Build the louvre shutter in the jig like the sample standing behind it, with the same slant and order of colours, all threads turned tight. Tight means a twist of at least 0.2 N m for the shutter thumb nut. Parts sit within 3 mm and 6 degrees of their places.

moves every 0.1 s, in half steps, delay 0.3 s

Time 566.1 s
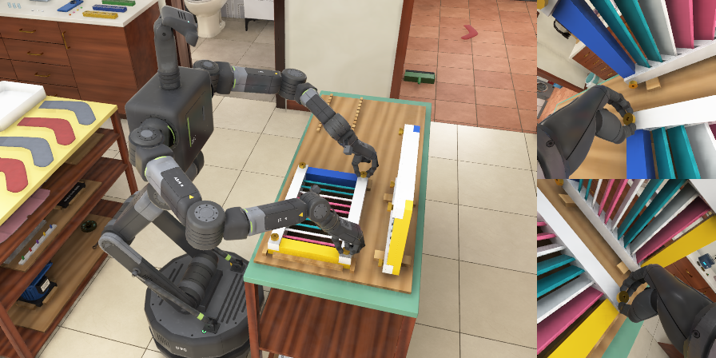C539 R555773507500600501600500500017t513531624i524564625m506563625r490541561l479540555e459713474 L581773599500600501400500500017t516469624i524437625m506436625r490460560l479461555e519719667

R500496500500584500500t505515495m500493497r500501498l500501498 L500496500498586499500t501485496i499508498
R500496500499578502500t505514496i499495498m500494498r500501498 L498496499498582499500t500485495i499507498r499499499l500499499
R499496497499576502500t506514496l500501499 L498496499500580500500m500506497l500499499
R499496497499578502500t506515496r500501499 L498496499501582498500t499487496m500506498r500499499
R499496497499580502500t507516496e550504566 L498496499501582498500t498487496i499507498m500505498r500499499
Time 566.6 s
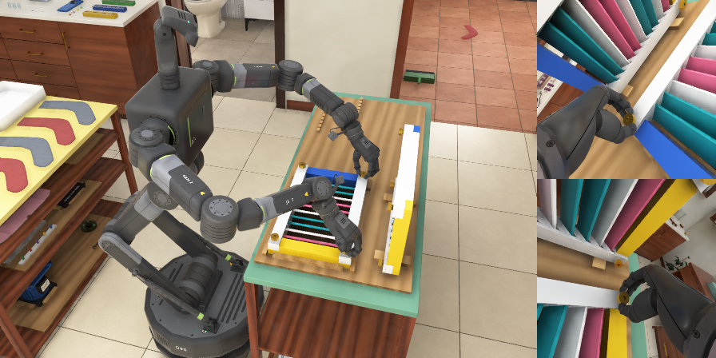C539 R555773507501600500575500434018t512530624i524563625m507563625r490542557l478541552e467715481 L582773599500600500427500569018t517471624i524438625m506437625r490459557l479459552e517715677

R498496499499580502500 L498496499500584500500r500498499
R496496499500580500500 L498496499500586500500t496487496
R496498499502582501500t509515496m499493497 L498496499501586498500
R496498499501560503500 L498496499499564497500t493487496
R496498499499532502500 L498496499500534500500
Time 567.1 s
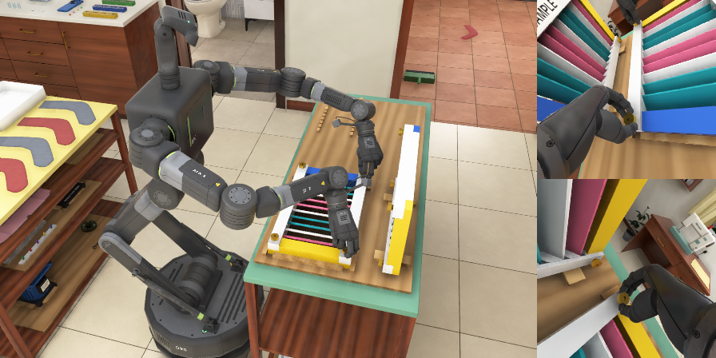C539 R556772507501600500520500402018t511530624i524562624m507564626r490542556l478542551e478717495 L582773599500600501488499599017t520470624i524438625m506438625r490457556l478459551e519718669

Rt511514496i498496499
Rt512514496m500495498 L496496499
hold
R499498497502500501500i499495499 Lt493487496
hold
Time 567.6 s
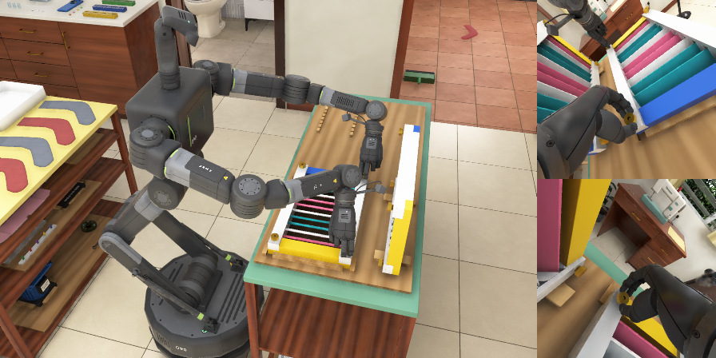C539 R555772507501600499486499401018t510530624i524563625m506563625r490542556l478542551e484718506 L582773599500600500524500597017t519470624i525437626m506438625r490457556l478459551e522717654

L494496498
L493496495
hold
Lt495488496m500503499
R496498499
Rt505516495i499494498m499493497
Rt503510497i499496499m500495498 L494496498500500500500t497492498i499504499m500502500
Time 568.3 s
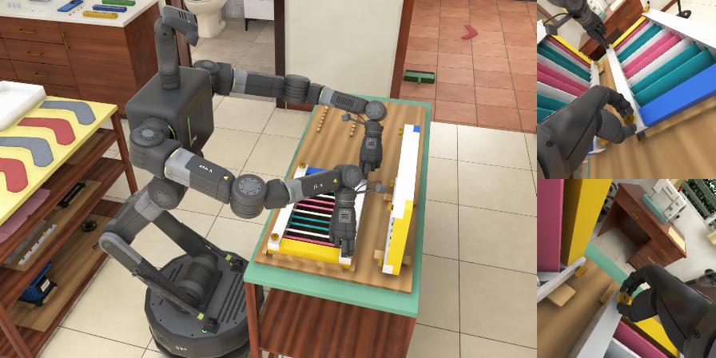C539 R556772507501600500487500401018t516530624i524563625m506563625r490542556l478542551e484718506 L582773599500600500524500597017t517471624i524438625m506438625r490457556l478459551e522718654

R497498497502494501500t501502500i500499500m500499500 L494496498500494500500t499498500i500501500m500501500
R497498497502478501500t500499500i500501500m501501500 L496496499500480500500t500501500i500499500m500499500e495500530
R496498499500446500500t500499500i500502500m500502500e475494448 L498496499501446498500t500501500i500498500m500498500
R496498499500420500500t501499500i500503500m500503500 L498496499501418498500t500501500i500497500m500497500
R496498500499412502500t501498500i500503500m500503500 L494496500498410499500t500501500i500497500m500497500
R496498499501416503500 L494496500497414501500t500503500i500497500m500497500
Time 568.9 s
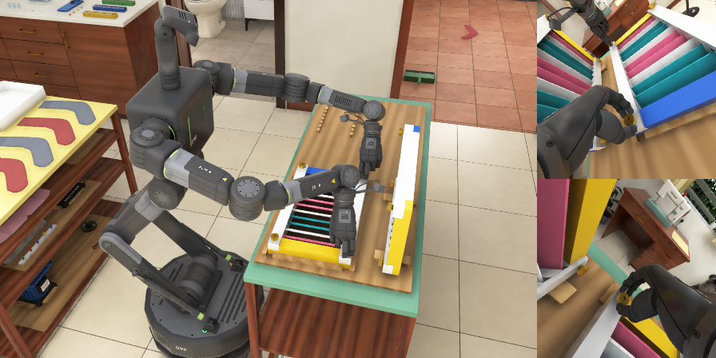C539 R556772507501600500496500400021t516528625i524564625m506564625r490542556l478542551e483718504 L581773599500600500514500599021t516473625i524437625m506438625r490457556l478459551e522718657

R496500499502418501500t499498499e453490437 L494498498497418501500t500502500i500496500m500497500r500501501l500501501
R496500499500420500500i500501500m500501500r500500503l501498502 L497498497498418499500t500500499r500501502l500502502e493490525
R496498499500420500500t499499500i500501500r500499504l500499503 L497498497498418499500t499499500m500498500r500502506l500501503e492516510
R498498499500418500500t499500500i500501500m500501500r500498507l501498506 L498498499500416500500r500501504e492544493
R498498499503412499500l500500504 L500498500500408500500l501501505e493562474
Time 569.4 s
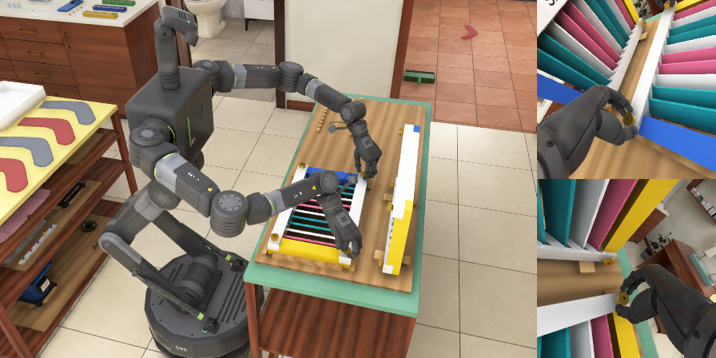C539 R556772507500600500563500422027t517525624i524567625m506567625r490542556l478542551e472716487 L581773599500600501445500583028t516476625i524432625m506433625r490457556l478459552e517716676

R497498501503406499500i500501500r500500504l500500502e460484464 L500496500500400500500r500500502
R498496499501424498500t499500500r500500502l500500502 L500496500498420499500l501501504
Rr500500502 L500496500501458498500r500500502
R498498499501490498500 Lr500500502
Rr500500502l500500501 L499498504500498500500r500500502l500500501
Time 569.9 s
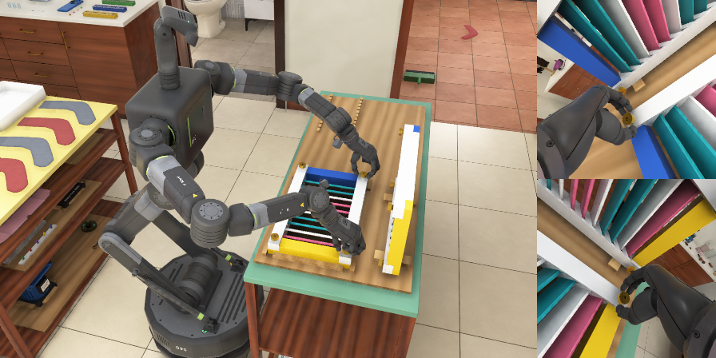C539 R555773507500600500599500486029t516525624i524568625m506569625r490541564l478540556e461713476 L581773598500600500402500522028t515475625i524431625m506432625r490459562l479461557e516725674

R499496502500500500500 Lr500500502
L497498501
Rl501499501 Lr500501501
Lr500501501
hold
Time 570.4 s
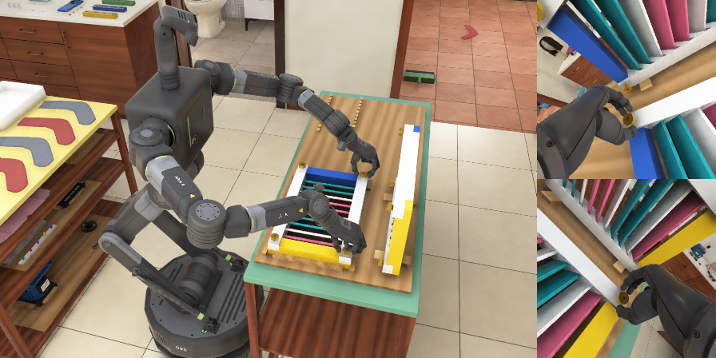C539 R556772507501600500600499496029t515525624i524569625m506569625r490541566l478540559e460713475 L581773599501600500401501511028t515475625i524431625m506432625r490459565l479461559e516725671

L499498502
L499500502
hold
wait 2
R496502500t500503500i500498500m500497500 L499498504t500496500i499504500m500503500
R495504502t500508500i500492500m500491500 L499500504t500490500i499510500m500509500
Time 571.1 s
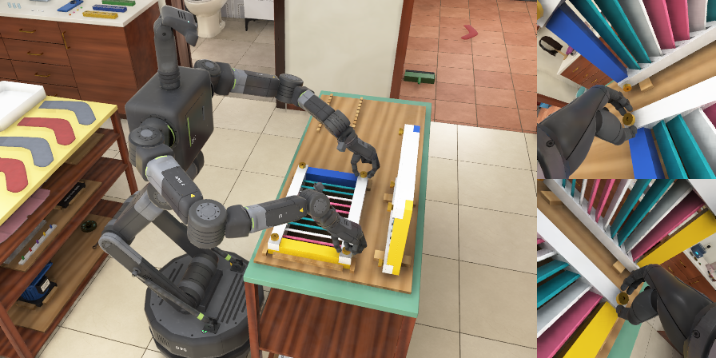C539 R556772507501600500600499495029t515525624i524569625m506569625r490541566l479539559e460712475 L581773599501600500401501511028t515475625i524431625m506432625r490460566l479461559e516726671

R495504502t500511500i500489500m500489500 L499500504t500496500i499504500m500502500
Rt500502500i500499500m500499500 Lt501487496i499506498m500506498r500500498l500499499
Rt501512496i499497498m500496497r500500498l500500498 Lt502475490i498511495m500510494r500500497l501500497
R496500500499504502500t503524491i498491496m499490494r500500497 L499498502502504501500t504467485i498515494m500515493l501499497
R497500501499522502500t504531486i497486494m499485492l501500497 L499498502500522500500t503469486r500500497
R497498501500544500500t503528488i497485495r500500497 L499496502500544500500i498516495m499515494r500500497l501500498
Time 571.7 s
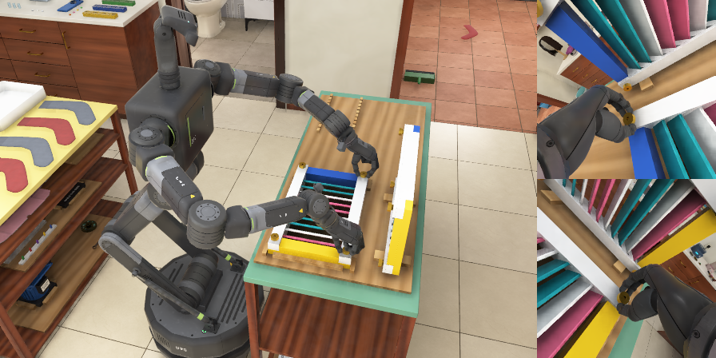C539 R555773507501600500600499495020t515529625i524564626m506564626r490541566l479539559e460713475 L581773599501600500401501511018t515470624i523436625m506436625r490460565l478461559e516726671

R500498500501558498500t503529488i497483495m500483493r500500497l501501497e521502517 L499496502500558500500l500500498
R498498499500562500500t505529488i498484495 L500496500500562500500r500500497l500500498
R499498497500562500500t508530487r499500497l500500498 L498498499500562500500
R497498497500558500500t511530487m498481492l500500498 L498496499498558499500t495470487i497518493m500512495r500499497l500499498
R497498497500538500500t513530487i497488495m497481491r500500497l500500498 L497496497499538497500
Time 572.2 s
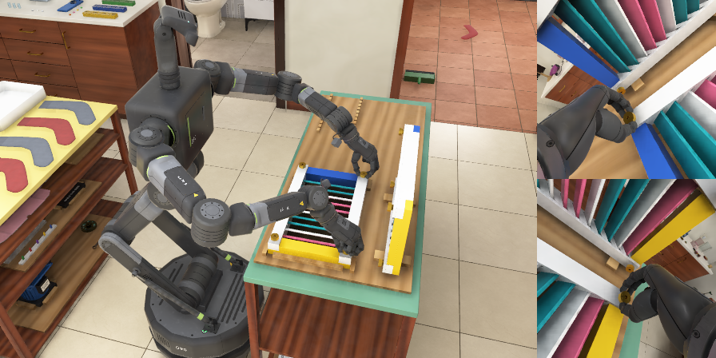C539 R555773508501600500594499466016t511532623i524562625m507564625r491540562l480540555e462714477 L581774600500600500408500540015t521468624i524435625m505438624r490460561l479460555e515725675

R497498497500518500500 Lt492471487m501511495l500499498
Rt515530487r500501498l500501498 Lt491471487r499499498
L497496497500502500500
Rt515530487i496486495m501484493r500501498 Lt490471487r500499499l500499499
hold
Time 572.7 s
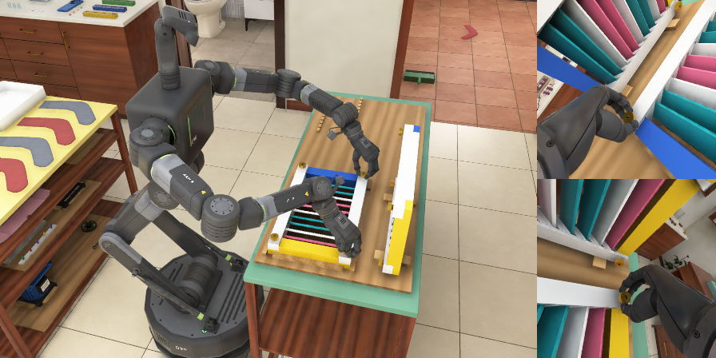C539 R555773508501600500578499438015t509533623i525561624m504563625r490540558l479540552e467715481 L582774600501600500425501567014t523467623i523435625m504440624r490459557l478459552e514724677

Lt489471487r500498499
R499498497500510500500t515530486i496485494r499502499l500501500 L496496499500510500500
R499498497500526500500 L496496499500528500500t488471487
R499498497500540500500 L498496499500542500500
R498498499500548500500e530500533 L498496499502548501500
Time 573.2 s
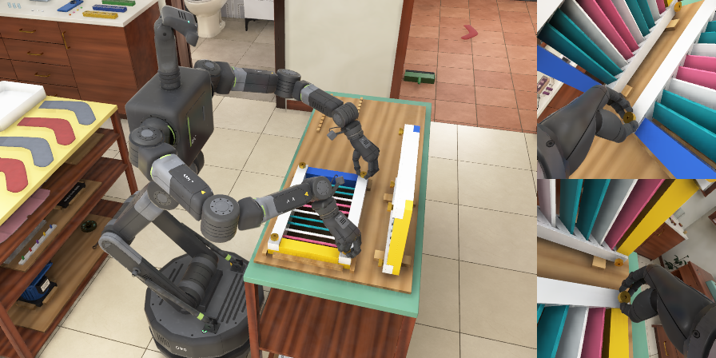C539 R555773508501600500578499438015t510533623i525562625m504563625r490541556l479541551e467715481 L581774600501600500426501567015t521467624i523436625m505439624r490457556l478458551e514724677

R498498499500540500500 L501496503501538498500t489471486i498514495m501514493
R497498497499522502500t515531486i495484494
hold
hold
R498498499500520500500t516531486i496483493 L501496503502518501500
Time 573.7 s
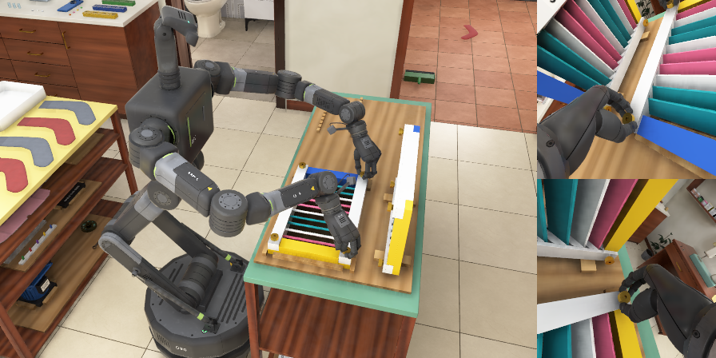C539 R555773508501600500557500418015t511533623i526562625m504563625r490543556l478542551e472715487 L581774599500600499449501586015t520468624i523438625m506437625r490457556l478458551e515724675

R499498502500536500500i497481493m501489495 L501496503502536501500t488470486
R503498503500546500500i497480492m501493496 L502496501500546500500
R503498503500544500500 L502496501501544498500
R503498503501530498500 L502496501501530498500
Rt515531485m500495498 L502496501500516500500
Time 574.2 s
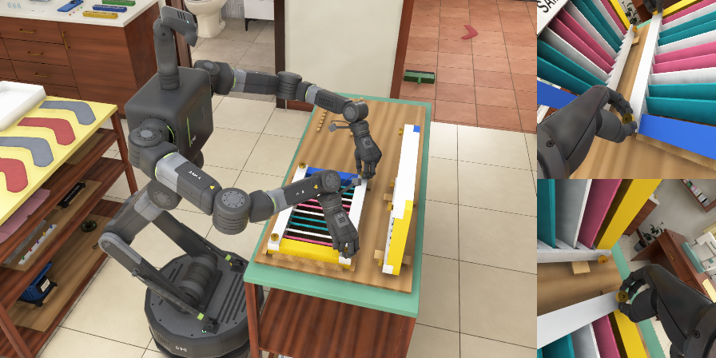C539 R554773507500600500543500410014t513532624i525564625m505557623r490543556l478542551e474716490 L581774599500600500463500593015t519468624i523438624m506436625r490457556l478458551e516724673

hold
L498496499500502500500t492470486i499514495m499514494
hold
hold
Rt509516495i497490497m500497499 L498496499500520500500
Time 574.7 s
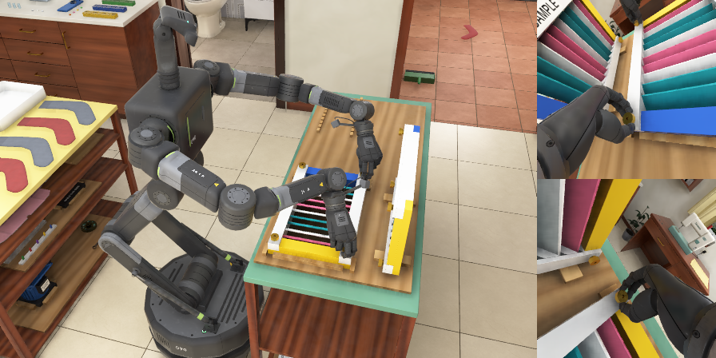C539 R554773507500600500527500404012t512533623i525564625m506556623r490543556l478542551e478717494 L581774599500600500479500598017t514468624i523437625m506436625r490457556l478458551e517724669

Rt500499500i500499500m500499500 L501496498500536500500
Ri500501500m500501500 L501496498500546500500t495471487i497513496m501516493
Rt501499500i501502500m500502500 L496496499502546501500t509477492i496516495m500515494
Rt503500500i500503500m500503500 L495496507503530499500t516488496i497514495
Rt503500500i500504500m500503500 Lt515490497i497513495
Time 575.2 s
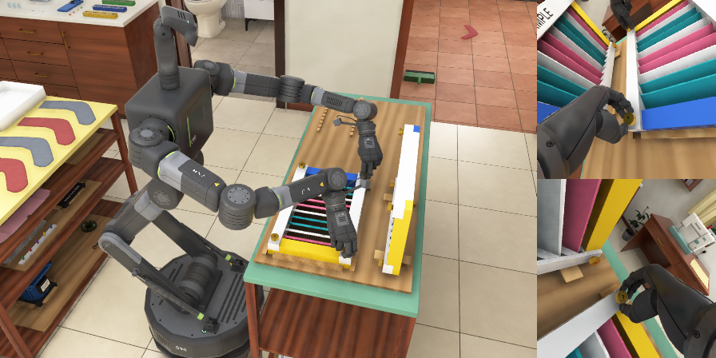C539 R555773507500600499527500404015t510530623i524564625m506557623r490543556l478542551e478717494 L582774599500600499493501600001t499456618i525438624m506441623r490457556l478458551e518724666

Rt505496500i500505500m500508501r500499504l501498502 L498498510500502500500i498513495m499512494
Rt507496500i499503500m500508502l501497503 Lt513492498i498512496m499512495
Rt507497501i499500500r500498507l500498505 Lt513494499
Rt503499500m500503501r500500504l500499504 Lt512496500i497510497m499511496
Rt500500501r500501503 Lt512498501i498509497m499510496
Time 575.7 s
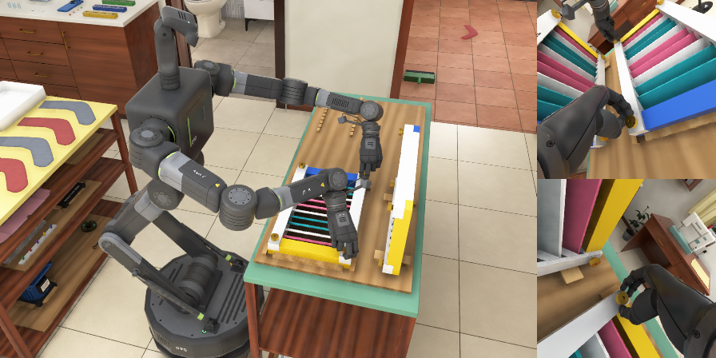C539 R555773507500600500527500404025t512526624i525569625m506563623r490542558l479541552e478717494 L581773598501600499511501599000t504447616i524443624m506442624r490457556l478458551e520723659

Rt499501500r500500502l501500502 Lt512501503i498508498m500508497
R497496503 Lt511503504i499506498m500507497
Rl500500502 Lt511506504i499505498m500506497
R497496503r500499501l500500502 Lt511508505i499504499m499505498
Lt511510505i499503499m499504498r500501501l501500501
Rr500499501 Lt511511505r500501502l501501502
Rr500500501 Lt510511505i499502499m499503498r500501504l501501503
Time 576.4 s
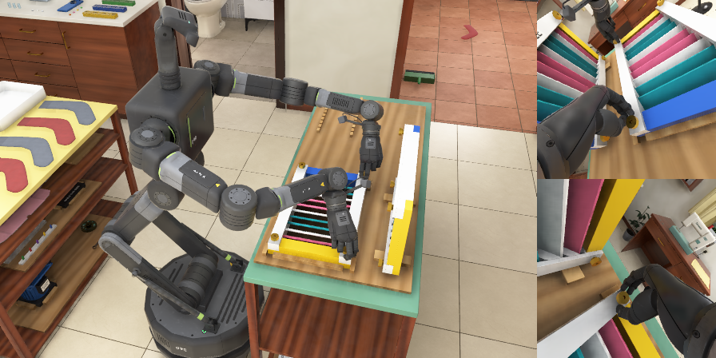C539 R555773507500600500527500404028t515525624i524568625m506568625r490541564l478539559e478717494 L582773598501600499512501599000t505448618i524443625m507441626r490457556l478458551e520722659

Rr500500501 Lt506512505i499501500m500502499r500501502l501501502
Lt505517506i500496500m500497499r500502503l501502502
Lt504523506i500491500m500492499r500502504l501502503
Lt504524505i500490499m500491499r500501503l501502503
Lt506527506i500493500r500500502l500501503
Lt508530506m500497500r500500502
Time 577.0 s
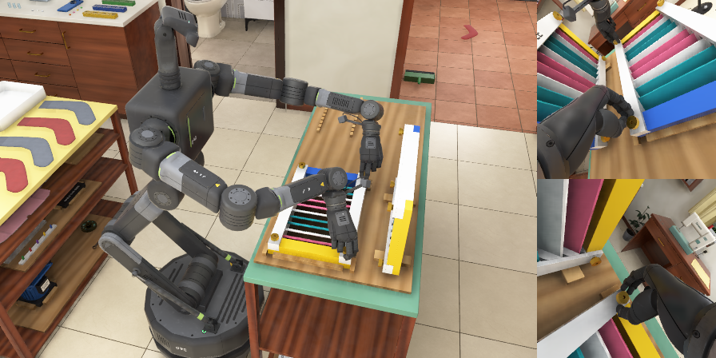C539 R555773507500600500527500404028t515525624i524568625m506568625r490540566l478539560e478717494 L582772597501600498512501599000t505450618i524441626m507439626r490459560l479460554e520722659

L495508518t510532507
Lt513535507r500500502l500500501
Lt515537507r500500502
Lt518539506l500499501
Lt521541505
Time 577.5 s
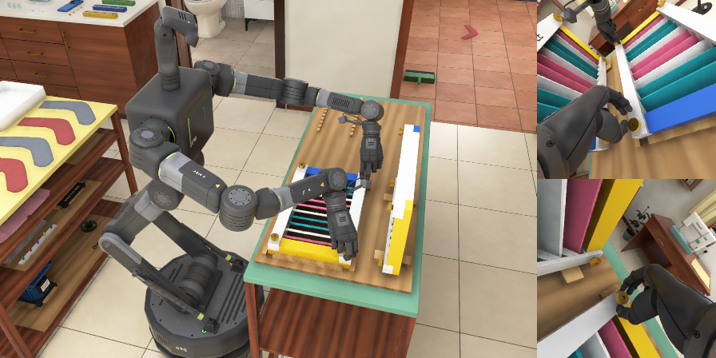C539 R555773507500600500527500404028t515525624i524568625m506568625r490540566l478539560e478717494 L582772596501600498512502599012t505458618i524432625m507431625r490460564l479462558e520722659

Lt523543504l500499501
Lt524543503
Lt525544502
Rt500500501m500501501
Lt522541500
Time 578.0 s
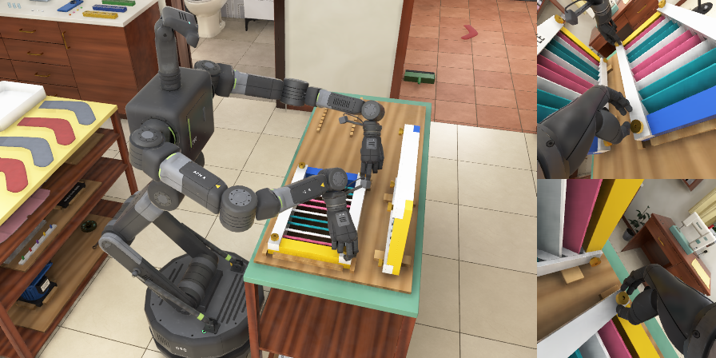C539 R555773507500600500527500404028t515525624i524568625m506568625r490540566l478539560e478717494 L582771595502600497513503599017t507463620i524432625m507431625r490460566l479461559e520722658

Rt500505500 Lt520539499
Rt501508499 Lt516538500
Rt501510499 Lt514537499
Rt502512498 Lt500499500
Rt503511498 Lt489476502
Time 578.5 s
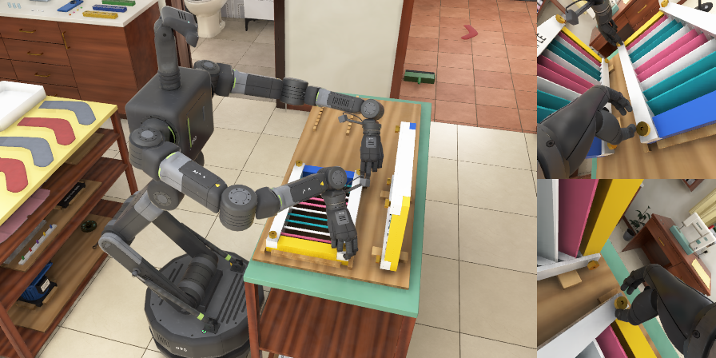C539 R555773508500600500527500404036t513517626i524568625m506569626r490540566l478539560e478717495 L582771597502600498512501599037t517484625i524432625m507431625r490460566l479461560e520722659

Rt504511498 Lt488472501
Rt504512498 Lt492479500
Lt496490499
Rt504514497 Lt498493499
Rt505515497 Lt499493499
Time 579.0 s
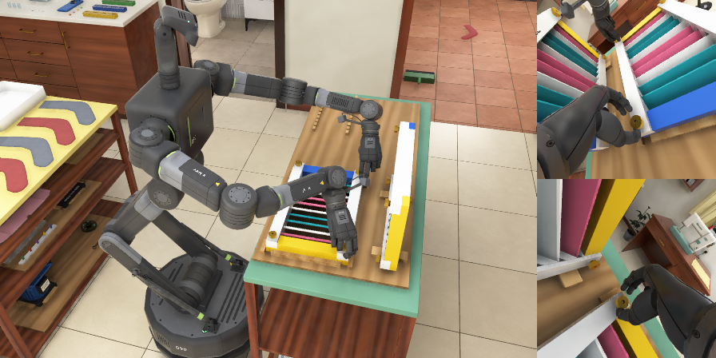C539 R555773509500600500527500404034t513520625i524568625m506569626r490540566l478539560e478717495 L581773600500600499511501599036t517482625i524432625m507431625r490460566l479461560e520723660

Rt505515497 Lt499493499
R499494491t505516497 L497494497t500493499
R498476489t505517497 L496476499t501494499
R492458488500498500500t505517496 L493460502502496501500t502494499e501480520
R465448485501492498500t505518496e474470456 L483452511502484501500t503495499
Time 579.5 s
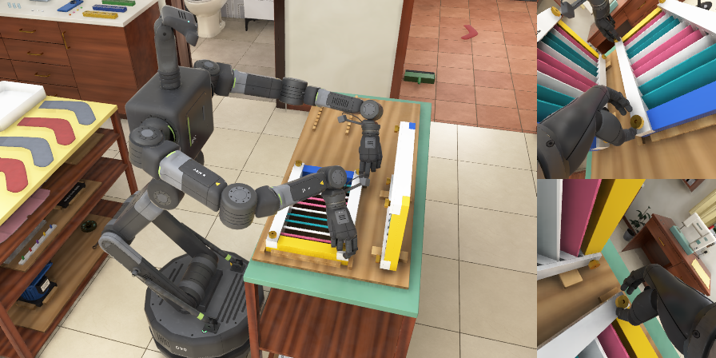C539 R555773509500600500527500404033t514521625i524568625m506569626r490540566l478539560e478717495 L581773600500600499511501599030t513476625i524432625m507431625r490460566l479461560e520723660

R432454483500482500500t503512497 L470462523502472501500t502500500
R404468483500476500500t498493502 L461476530500466500500t501503501
R392478485500470500500t496488503 L458486533500462500500t500504501
R387484483500470500500 L458492531498462499500
R387484483499468502500t498494501e404484427 L458494531500460500500
